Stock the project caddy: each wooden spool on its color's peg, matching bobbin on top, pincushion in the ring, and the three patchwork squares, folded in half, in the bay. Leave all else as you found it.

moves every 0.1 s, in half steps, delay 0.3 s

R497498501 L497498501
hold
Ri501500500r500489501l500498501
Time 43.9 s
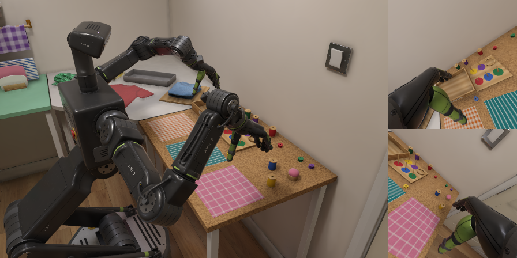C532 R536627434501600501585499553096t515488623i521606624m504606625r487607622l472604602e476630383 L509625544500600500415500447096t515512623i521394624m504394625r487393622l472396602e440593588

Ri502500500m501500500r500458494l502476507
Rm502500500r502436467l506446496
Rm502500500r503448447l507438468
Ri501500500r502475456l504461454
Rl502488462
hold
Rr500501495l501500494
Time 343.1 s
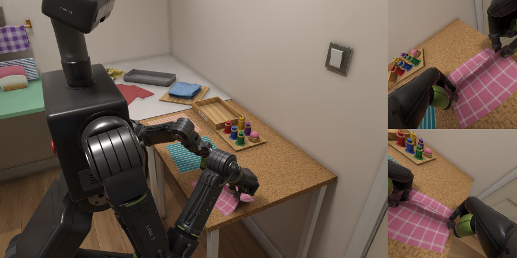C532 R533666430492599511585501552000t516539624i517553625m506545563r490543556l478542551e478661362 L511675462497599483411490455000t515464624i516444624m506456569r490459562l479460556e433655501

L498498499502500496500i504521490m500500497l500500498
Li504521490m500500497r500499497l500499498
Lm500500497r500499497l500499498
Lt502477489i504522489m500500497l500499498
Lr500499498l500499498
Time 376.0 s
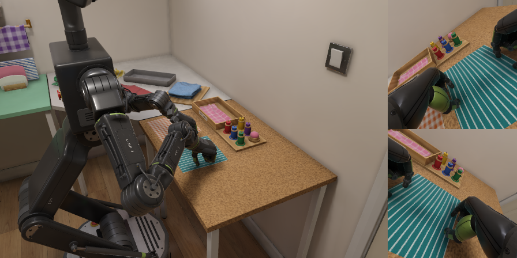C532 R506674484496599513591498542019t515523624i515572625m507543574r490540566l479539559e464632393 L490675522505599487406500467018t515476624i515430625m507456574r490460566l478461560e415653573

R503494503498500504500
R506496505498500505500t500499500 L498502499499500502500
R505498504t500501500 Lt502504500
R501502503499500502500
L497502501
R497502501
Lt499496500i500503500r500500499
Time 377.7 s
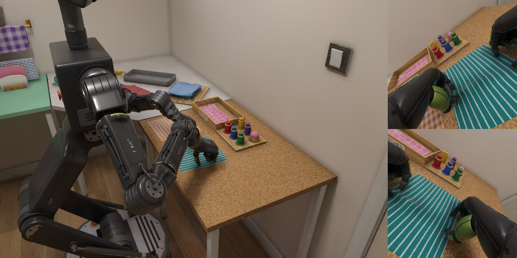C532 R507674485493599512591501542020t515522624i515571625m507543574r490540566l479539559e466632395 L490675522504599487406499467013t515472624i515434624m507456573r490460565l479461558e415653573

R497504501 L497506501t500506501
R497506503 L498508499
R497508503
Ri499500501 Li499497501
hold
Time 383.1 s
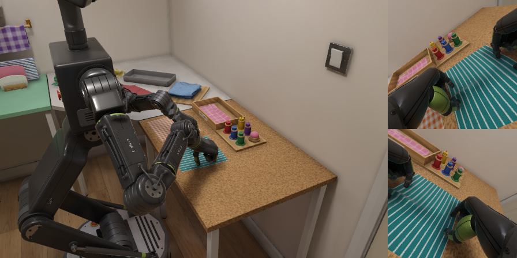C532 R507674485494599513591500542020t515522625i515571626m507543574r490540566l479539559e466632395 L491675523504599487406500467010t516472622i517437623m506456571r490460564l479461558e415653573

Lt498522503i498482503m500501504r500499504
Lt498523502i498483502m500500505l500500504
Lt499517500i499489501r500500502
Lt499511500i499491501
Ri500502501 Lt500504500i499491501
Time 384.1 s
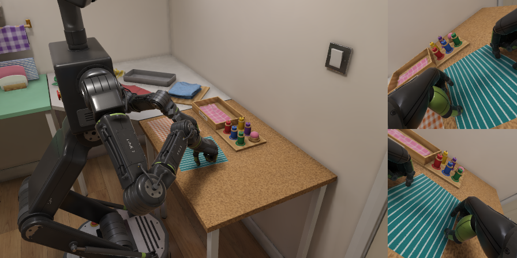C532 R507674485494599513591500542020t515522624i515571626m507543574r490540566l479539559e466632395 L491675523505599487406500467034t515488624i515422626m506457574r490460566l479461560e415653573

Ri500502500 Li500496500
Li500497500
hold
Li500498500
R497504501t500504500i500496500 L501500503t500499500
R497494501 L501492503i500499500
R499490502t500504500i500495500 L503488503
R499488502500502500500t500504500i500495500 L507488503500502500500i500502500
R497492501500504500500t500504499i500495499 L509494504500504500500i500503500
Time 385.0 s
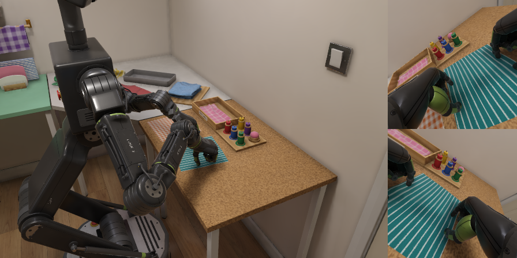C532 R506674485493599512591501542017t515525624i515570625m507543574r490540566l479539559e466632395 L491674523504599487406499467031t515484624i515420626m506457574r490460566l479461560e416653573

R497498503500506500500t501515496i502485496m500500498r500501498l500500498 L510498507
R498500504500506500500t501504499i501495499m499500500r499500500l501500500 L508500506498504499500
R497502501500504500500t501511497i502489497m500500498r500500498l500500498 L506500505
R497502501t500497501i500503501m500500501r500500501l500500501 L505502504500502500500
Rt499494502i498507502
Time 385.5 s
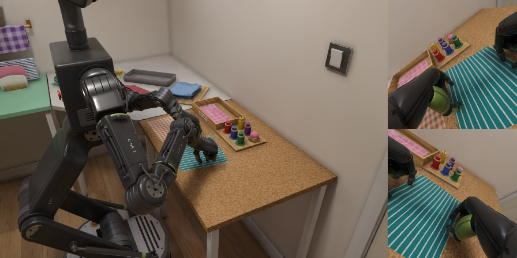C532 R506673485493599513592501539000t516536622i516557623m507543573r490541565l479539558e466633396 L494673524503599486405499470029t515484624i515422626m506457574r490460566l479461560e417652574

R499500502 L498500499
hold
L497500501
Ri500501500
hold
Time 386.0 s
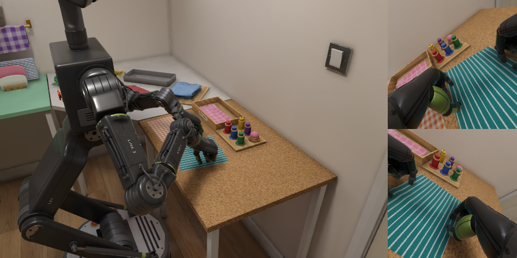C532 R507674485493599513592501538008t515530624i515564625m507543574r490540566l478539559e466634396 L494674524503599486404499471029t515484624i515422626m506457574r490460566l479461560e417652574

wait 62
Lt500496500i500505500
R499498502 L496498500t500488500i500512500
Li500513500
Lt500499500i500502500
Lt500492498i501509498m500500499r500500499l500500499
Lt500496500i500503500m500500499r499500500l500501500
Lt501491498i501511498r500500499l500500499
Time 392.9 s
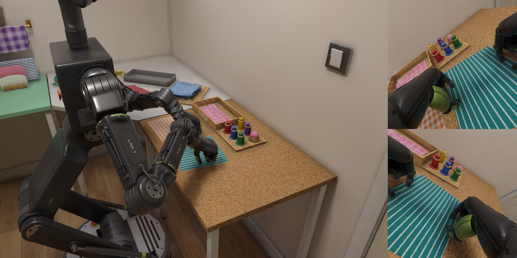C532 R507674485493599513592501538009t515530624i515564625m507543574r490540566l478539559e466634396 L494674524503599486404499470014t515474625i515433626m506457574r490460566l479461560e417652574

Lt502484495i503517494m500500497r500500497l500500497
Lt500501500i500498500m500500501r500500501l501500500
Lt499505502r500500501l500500501
hold
hold
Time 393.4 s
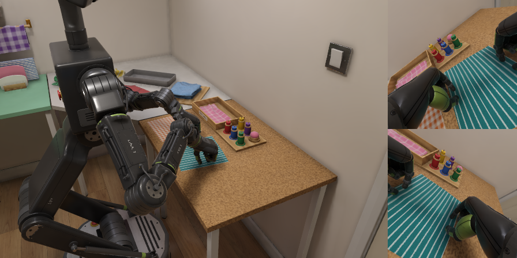C532 R507674485493599513592501538009t515530624i515564625m507543574r490540566l478539559e466634396 L494674524503599486404499470000t516462621i518448622m506456572r490460564l479461558e417652574

R497502501t500498500i500502500 L500504500t500503500i499497500
R497512501 L498512499
R497516501 L498514499t500502500
R496516500 L498516499
R497514501 L498514499t501502501i500498501
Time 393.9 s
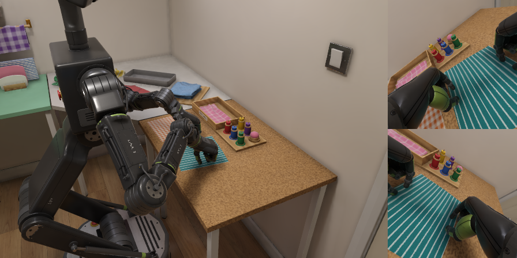C532 R507674485494599513592501538010t515529624i515564625m507543574r490540566l478539559e465634396 L494675524503599486404499470009t515471624i516436625m506456574r490460566l478461560e417652574

R497512501i499503501 L497512501t501503501
hold
Rt500499501 Lt501504501i499498501
Rt501499501i500504501 Li499497501
Lt501504501
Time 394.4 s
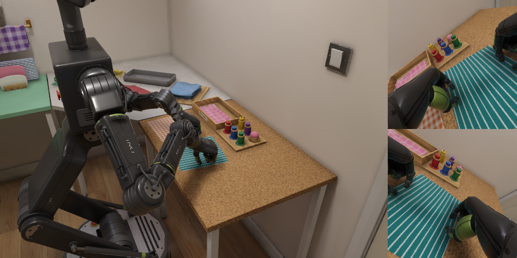C532 R507675485494599513592500538010t515528624i515564625m507543574r490540566l478539559e465634396 L494675524504599486404500470009t515470624i515436625m506456574r490460566l478461560e417652574

Lt501504501i499496501
R497510501t500504500i500498501 L497512501t500497501i500504501
R497508501t500505500i500497501 L497510501i500504500
Ri500496500 L497510501t501495500i501506500
R497508501t500505500i500494500 L497510501t501493499i501508499
Rt500504500i501494500 L499508502t501495500
Rt500504500i500499500 Lt501498499i501504499
Rt500505500 Lt501489497i502512496m500500499r500500499l501500499
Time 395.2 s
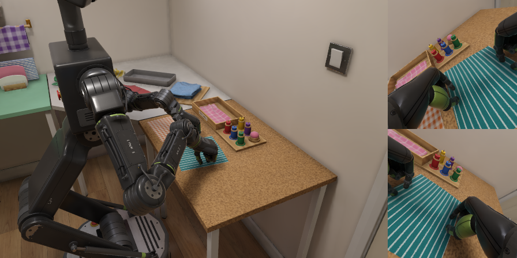C532 R507674486495599513592500538005t515533624i515562626m507543574r490540566l478539559e465634396 L494674524504599486404500471006t514469625i515439626m506457574r490460566l478461560e417652574

R494508499t500505500 Lt502478492i504521491m500500497r500500497l501500497
Rt500505500 Lt504471488i505526487
Rt500505500 Lt503474488i504522489m500500497r500500497
Rt500505500 Lm500500497r500500497l501500498
Rt500505500 L497506503m500500497l501499498
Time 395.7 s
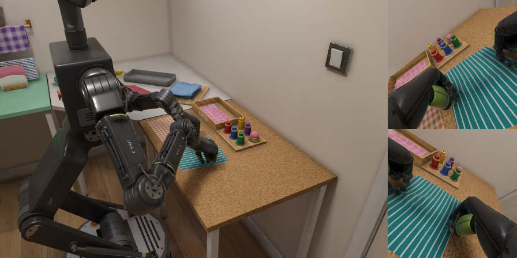C532 R507674486495599513592500538000t515540625i515562626m507543574r490540566l478539559e465634396 L494675524504599486404499471000t515463624i517449624m506456573r490460564l479461558e417652573

Ri501498500 Lt503473488i504522488m500500497r500500497l501499498
Rt501509496i502487496m500500499r500500499l500500499 Lm500500497r500500497l500500498
Rt502521491i504475491m500500497r500500497l501500497 Li504523488m500500497l500500498
R496508500t503527486i506469486 L497508503m500500497r500499497l500500498
R496508500t503525488m500500497r500500497 Lm500500497l500499498
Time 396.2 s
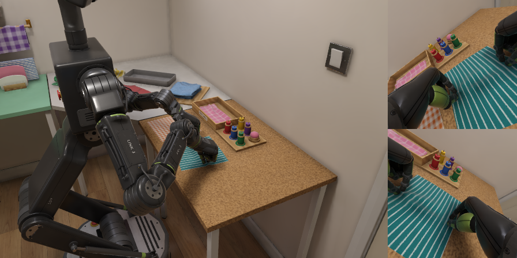C532 R507674485494599513592500538000t515546625i516562626m507543574r490540566l478539559e465634396 L494675524504599486404500470000t515462624i517449624m506456568r490460560l479460555e417652574

Rm500500497r500500497l501500498
Rm500500497l500500498 Lm500499498r499499499l500499499
Rm500500497r500500497l500500498 Lr499498499l500499499
Rm500500497r500500497l500500498
Rm500500497l500501498
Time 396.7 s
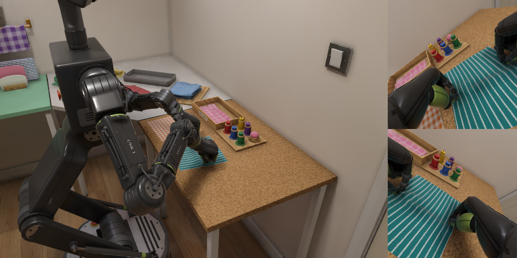C532 R507675486494599513592500538000t515549624i516557625m507544569r490540561l479539555e465634396 L494675524504599486404500470000t515463624i517450624m506456563r490459557l479459551e417652574

Rm500500497r500501497l500501498
Rm500500497l500501498
Rm500500497 Lr500499500
Rr499501499l500501499
Rm500501498
Rr499502499
hold
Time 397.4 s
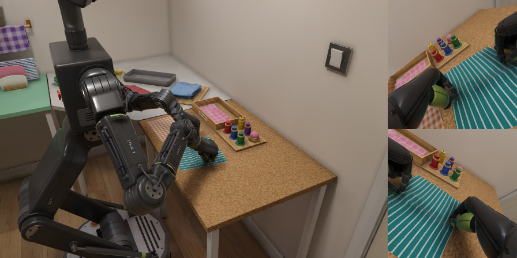C532 R507675486494599513592500538000t515549624i516557625m507545564r490542556l478541551e465634396 L494675524504599486404500470000t515463624i517450624m506455563r490457556l478458551e417652574

hold
R494500499t503521490i505475489m500499500r500500501
R494492499t501505496i502487495m500500502r501498503l501498502
R494488499t500487500i500502499m500499505r500499505l500499504 L497506503
R496490500t500484500i499507500m499499507r500499506l500498505
R493496501t500484501r500499504l500499504
R493498501r500500502l500500502
R494500499m500500502r500500502l501500502
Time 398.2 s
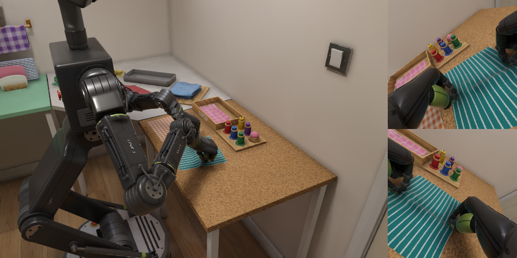C532 R506673485493599513592501538000t515543623i516556624m507545567r490541560l478540554e466634396 L494675524504599486404499470000t515463624i517450624m506455563r490457556l478458551e417652574

R496502500m500500502r500500502
R497502501m500500502r500500502l501499502
Rm500500502r500500502l500500502
hold
R499500502r500499501
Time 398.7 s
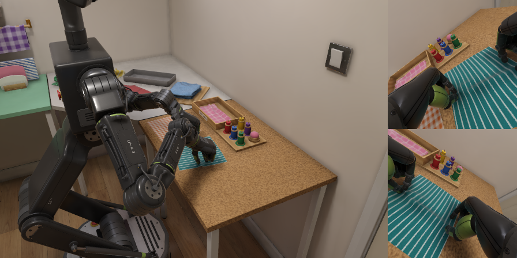C532 R505674485493599513592501538010t515529624i515564625m506544572r490541564l479539558e465634395 L494675524504599486404500471000t515463624i517450624m506455563r490457556l478458551e417652574

hold
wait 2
R499500502t500504499i500497499
R501504503t500509498i501492498m500500499r500500498l501500498
R502512505t500504499i500497499m500500501r500501500l501500500
R500520504t500507498i501494498m500500498r500501498l500500498
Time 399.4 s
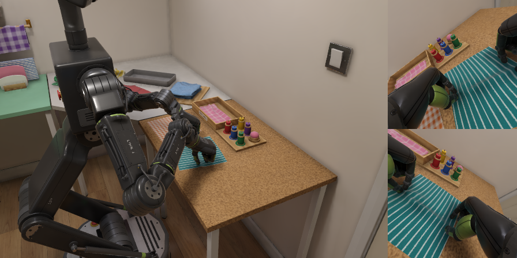C532 R505674485493599513592501538010t515529625i515564625m506544574r490540566l478539560e465634395 L494675524504599486404500471000t515463624i517450624m506455563r490457556l478458551e417652574

R497524501t501510497i501492498m500500497r500500497l500500497
R498520499t502512497i502491497r500500497l501500497 L499508502
R502514501t502511497i501492497m500500497r500500497l501501497
R504512502498502499500t502508498i501497499m500500497r500500497l501501498
R504510502t501504500i499501501m500500497l500500498
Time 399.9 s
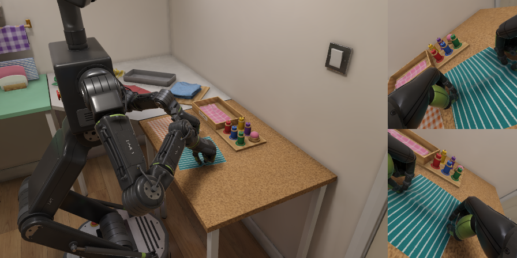C532 R505675485494599513592501539000t514536622i517554623m506544571r490540563l479539557e464634396 L494675524504599486404500470000t515463624i517450624m506455563r490457556l478458551e417652574

Rt501502500i499503501m500500497r500500497l500500498
Rt501500501i499504502m500500497
Rr500501499l500501499
Rt500499501i499504501m500499500l500501501
R502512501i499504501m500500502r500501502l500500502
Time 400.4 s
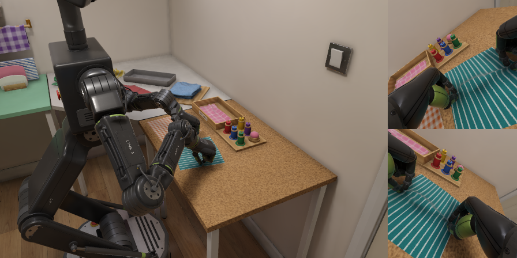C532 R505675485494599513592501538000t515537622i517554623m506544567r490540559l479540553e464635396 L494675524504599486404500470000t515463624i517450624m506455563r490457556l478458551e417652573

Rt501505499i500498499m500500503r500500503
R502510501t502514495i502488495m500500501r500500501
Rt503524490i504479490m500500499r499501499l500500499
R502508501i504481491m500500497r499500497l500501498
Rm500500497r500501497
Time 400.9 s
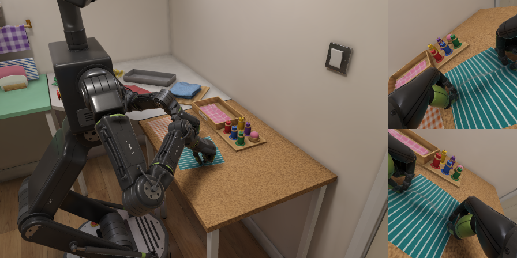C532 R505675485494599513592501538000t515537623i516555623m506544568r490541561l478540555e465635396 L494675524504599486404500471000t515463624i517450624m506455563r490457556l478458551e417652573

R502506501m500500497l501501498
R502506501t503523490m500501498r500501498l500501498
Ri504481491m500501498
Rr499501498
hold
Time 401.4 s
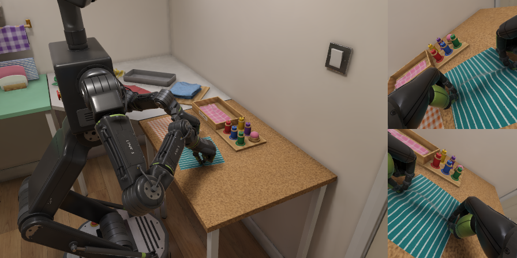C532 R505675485494599513592501538000t515539623i517552623m507545564r490542557l478542552e465635396 L494675524504599486404500471000t515463624i517450624m506455563r490457556l478458551e417652573

Rt503524489i504481490
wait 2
R502502501 L498502504
R502496501 L498496504
R502488501 L501488503
R499478502 L499480502
R499470502i504480490 L497472501
R501466503500498500500 L497466501
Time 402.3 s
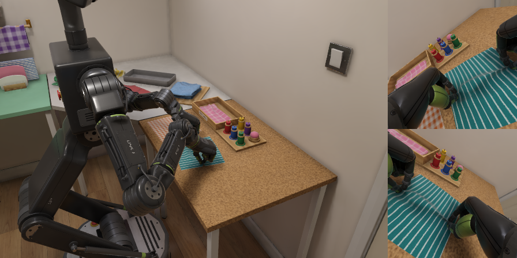C532 R506674485494599513593501538000t515539623i517552623m507545563r489543556l478542551e465634396 L494674524503599486405499470000t515463624i517450624m506455563r490457556l478458551e417652573

R504460502 L500460500500502500500
R505456504500496500500 L501456503500504500500
R506452505500494500500t503525489 L501452503500504500500t503472488
R510448507501492498500 L500450504498504499500e525482507
R512450512503492499500 L503452508e529472519
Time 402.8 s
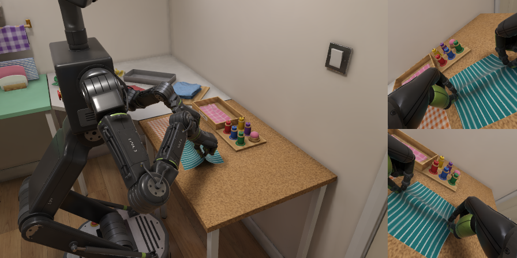C532 R507665486493599513592501539000t515539623i517551623m507545563r489543556l478542551e469632397 L494665524503599486404499472000t515463624i517450624m506455563r490457556l478458551e421650573

R514454517502494501500 L505456513e531464529
R516462523500494500500i504479489 L506462520i505524487e529462533
R516468527500494500500 L506468525500496500500e524464535
R515474526500494500500 L507472523e520464533
R512476523 L506476520500496500500e517464530
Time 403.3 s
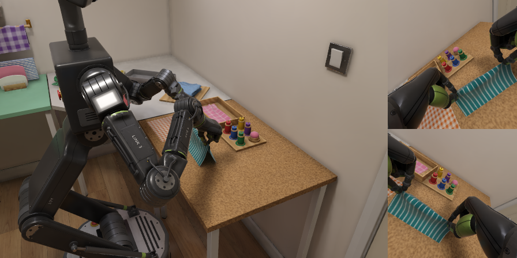C532 R511653489493599513589500545000t515540623i517552623m507545563r489543556l478542551e476630401 L496653527503599486404500473000t515462624i517449624m506455563r490457556l478458551e428642579

R509480519500496500500 L505482518500496500500e512476518
R508484517 L504486515500496500500e505488509
R505488513500498500500 L503488512t504472487
R503492508500498500500 L501490507
R500494504 L498494504
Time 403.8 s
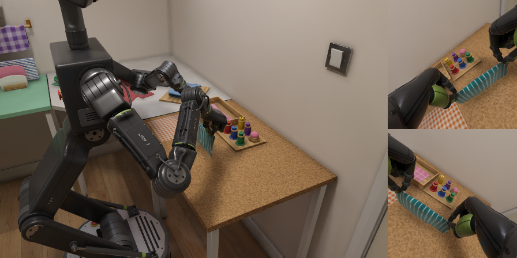C532 R514647495492599512587501549000t515540623i517552623m507545563r489543556l478542551e483631408 L498647532504599486405499469000t515462624i517449624m506455563r490457556l478458551e432635585

hold
hold
hold
hold
L497498501500498500500
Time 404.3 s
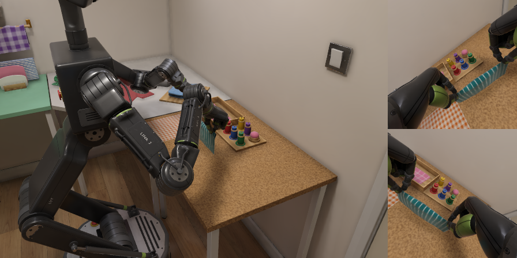C532 R515646496492599512587501550000t515540623i517552623m507545563r489543556l478542551e484631409 L499646533504599486405499469000t515462624i517449624m506455563r490457556l478458551e432635586

hold
hold
hold
hold
hold
